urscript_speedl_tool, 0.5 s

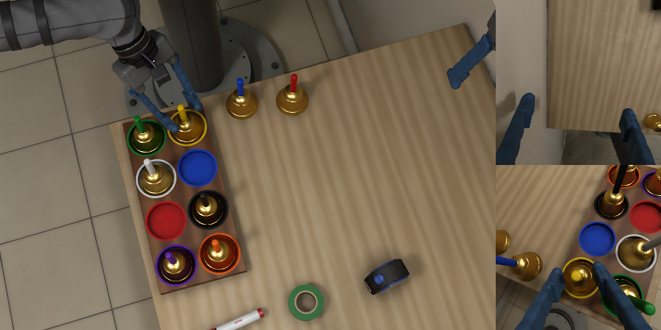R -155 1116 480, 36 87 -34, -68 0 -73, 43. L 367 957 481, 0 100 0, -98 0 -19, 124. Camera 1199, -3 95 32, 100 3 0

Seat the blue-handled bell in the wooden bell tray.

speedl(in_tool([0.065, -0.084, -0.117, 0.03, 0.01, -0.05]), a=5) # right
rq_move(168) # right
speedl(in_tool([0.000, 0.000, 0.000, 0.00, 0.00, 0.00]), a=5) # left
rq_move(0) # left
